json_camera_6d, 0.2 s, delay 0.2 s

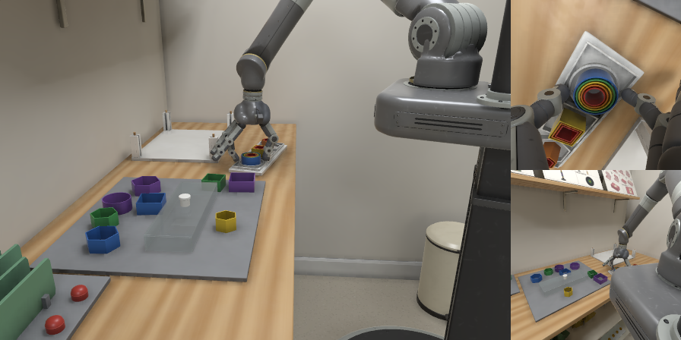R -14 -50 1361, -3 94 34, -98 4 -20, 75, tips 0 -50 176, 30 116 164, 0 48 178, -30 115 165. Camera 472, -1 -94 -35
{"arm": {"position": [-0.014, -0.050, 1.361], "rotation": [0.199, 0.341, -0.919, -0.979, 0.040, -0.198], "gripper": 0.075, "thumb": [0.000, -0.050, 0.176], "index": [0.030, 0.116, 0.164], "middle": [0.000, 0.048, 0.178], "ring": [-0.030, 0.115, 0.165]}}

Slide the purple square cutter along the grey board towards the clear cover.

{"arm": {"position": [-0.014, -0.058, 1.358], "rotation": [0.199, 0.341, -0.919, -0.979, 0.040, -0.198], "gripper": 0.080, "thumb": [0.000, -0.053, 0.176], "index": [0.030, 0.125, 0.158], "middle": [0.000, 0.051, 0.178], "ring": [-0.030, 0.124, 0.157]}}
